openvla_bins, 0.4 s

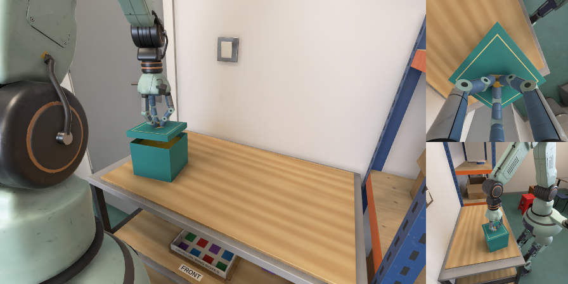R -172 -61 701, 1 92 38, -100 -1 3, 8, tips 0 -12 146, 10 6 146, -11 6 146. Base. Camera 417, 3 -90 -43

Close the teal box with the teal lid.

130 134 126 123 129 126 0 128 128 128 128 128 128 128 128 128 128 128 128
